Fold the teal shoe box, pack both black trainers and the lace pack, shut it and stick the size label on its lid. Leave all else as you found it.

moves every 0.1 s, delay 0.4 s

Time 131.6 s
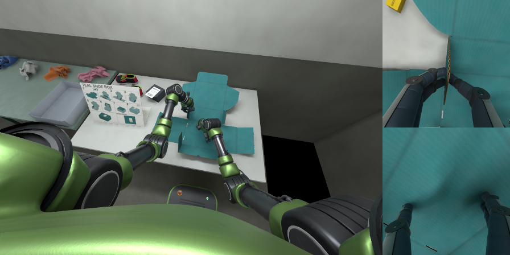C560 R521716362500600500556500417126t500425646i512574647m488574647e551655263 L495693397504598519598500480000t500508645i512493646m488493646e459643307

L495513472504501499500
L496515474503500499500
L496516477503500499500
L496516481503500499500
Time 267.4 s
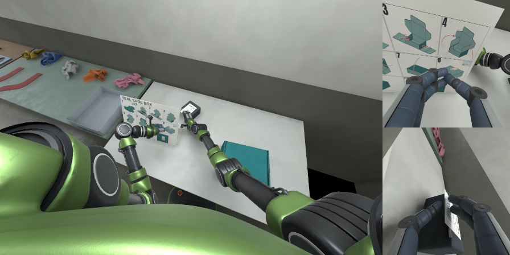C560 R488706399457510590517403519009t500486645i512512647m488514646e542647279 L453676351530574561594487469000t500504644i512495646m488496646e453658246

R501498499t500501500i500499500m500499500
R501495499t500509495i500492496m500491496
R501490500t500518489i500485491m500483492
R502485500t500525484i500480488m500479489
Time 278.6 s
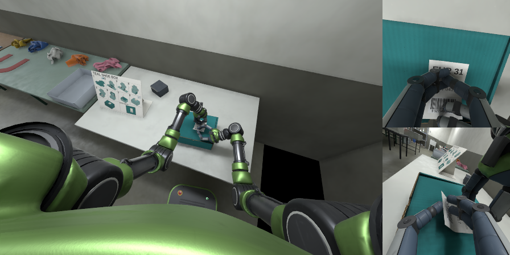C560 R514689354418528551535454582005t500488643i512509646m488511645e559657255 L517693372508600502597493476000t500500642i512498644m488501643e464649295

hold
hold
R500500497
hold
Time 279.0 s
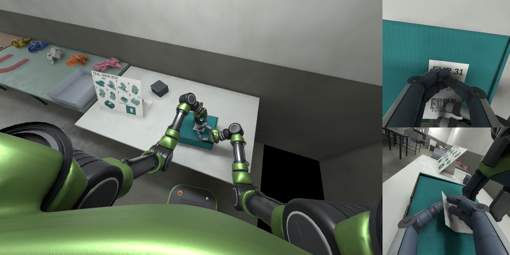C560 R514689354418528551535454582005t500488644i512509646m488511645e559657255 L517693372508600502597493476000t500500642i512498644m488501643e464649295

hold
R500499498
hold
hold
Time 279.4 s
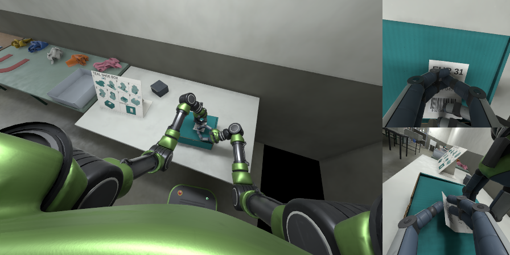C560 R514689354418528550535454582005t500487644i512509646m488511645e559657255 L517693372508600502597493476000t500500642i512498644m488501643e464649295

Rt500501500i500503500
Rt500499501i500504500m500502501
Ri500504500m500503501
Rt500498501
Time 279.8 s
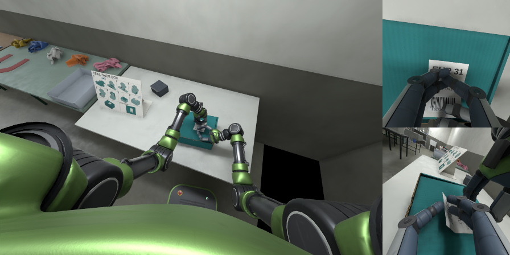C560 R514689354418528550535454582006t500487644i512509646m488511645e559657254 L517693372508600502597493476000t500500642i512498644m488501643e464649295

Ri500502501m500502501
hold
Rt500499500
hold
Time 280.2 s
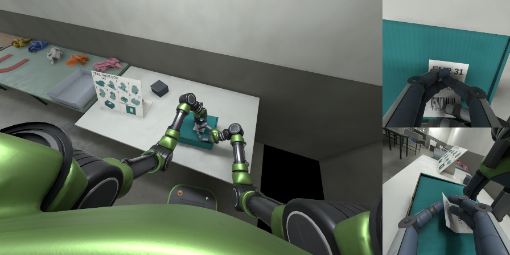C560 R514689354418528550535454582009t500486645i512513646m488513646e559657254 L517693372508600502597493476000t500500642i512498644m488501643e464649295

R500501500
hold
hold
hold
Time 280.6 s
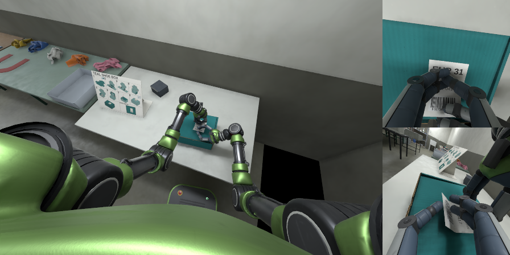C560 R514689354418528550535454582012t500485645i512515647m488514647e559657254 L517693372508600502597493476000t500500642i512498644m488501643e464649295

R500499499t500496500i500504500m500504500
R499498498t500487500i500512500m500513500
Rt500484500i500516500m500516500
R499498497501500500500
R500498497
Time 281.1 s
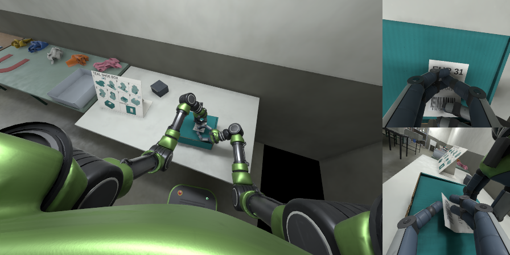C560 R514689354418528550535454582013t500485645i512515647m488514647e559657254 L517693372508600502597493476000t500500642i512498644m488501643e464649295

R500498496
R501497496501500499500
R503496495502500499500m500501500
R507495491503500498500
